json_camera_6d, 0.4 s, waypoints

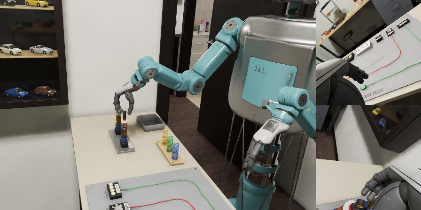R -140 25 1156, -1 93 35, -88 -18 44, 29, tips 15 25 125, 24 69 125, 7 69 125. L 320 174 874, -6 92 38, 76 -20 61, 96, tips 15 12 123, 21 -106 124, 4 -106 125. Base. Camera 645, 6 -92 -38
{"right": {"position": [-0.140, 0.025, 1.156], "rotation": [-0.474, 0.308, -0.825, -0.880, -0.176, 0.440], "gripper": 0.029, "thumb": [0.015, 0.025, 0.125], "index": [0.024, 0.069, 0.125], "middle": [0.007, 0.069, 0.125]}, "left": {"position": [0.320, 0.174, 0.874], "rotation": [-0.642, -0.326, 0.694, 0.764, -0.201, 0.613], "gripper": 0.096, "thumb": [0.015, 0.012, 0.123], "index": [0.021, -0.106, 0.124], "middle": [0.004, -0.106, 0.125]}, "base": [0.000, 0.000, 0.000]}

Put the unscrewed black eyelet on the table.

{"right": {"position": [-0.139, 0.038, 1.154], "rotation": [-0.469, 0.307, -0.828, -0.881, -0.226, 0.416], "gripper": 0.028, "thumb": [0.015, 0.025, 0.124], "index": [0.024, 0.069, 0.125], "middle": [0.007, 0.069, 0.125]}, "left": {"position": [0.320, 0.174, 0.874], "rotation": [-0.642, -0.326, 0.694, 0.764, -0.200, 0.613], "gripper": 0.096, "thumb": [0.015, 0.012, 0.123], "index": [0.021, -0.106, 0.124], "middle": [0.004, -0.106, 0.125]}, "base": [0.000, 0.000, 0.000]}
